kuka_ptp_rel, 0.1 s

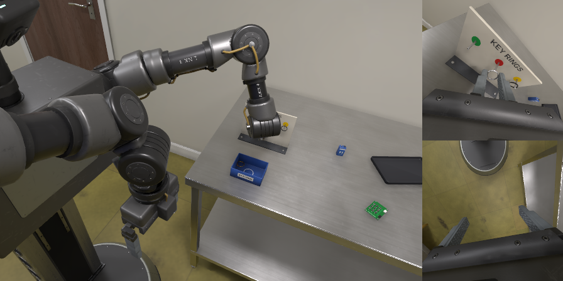R joints 135 -1 -108 113 -54 34 -153, 387 9 294, 0 0 -100, 0 100 0, 110. L joints -65 142 9 103 -72 -19 95, 416 667 125, -8 81 -58, 84 36 40, 24. Torso joints 715. Base. Camera 614 -234 827, -32 67 -67, 88 47 6

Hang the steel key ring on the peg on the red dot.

L: PTP_REL {A1 0.04, A2 -0.50, A3 -0.36, A4 -0.57, A5 0.51, A6 -0.30, A7 -0.87}
L: GRIP(19.3)
